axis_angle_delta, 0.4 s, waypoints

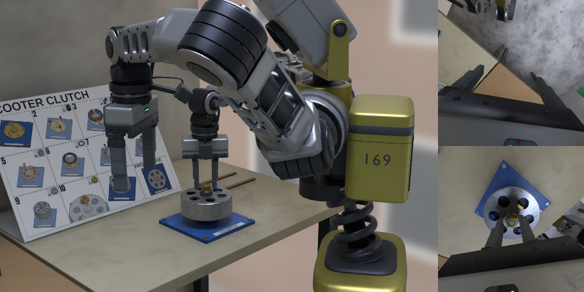R 345 -229 107, 0 0 -100, -94 -33 0, 32. L 319 248 297, 0 0 -100, 0 100 0, 110. Base. Camera -76 1138 618, 26 -92 -28, -96 -27 -1

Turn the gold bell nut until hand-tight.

right position: -0.1 0.0 0.9; rotation: 0.12 -0.01 -0.99 0.2
left position: 0.0 -0.1 0.0
base: 0.0 0.0 0.0
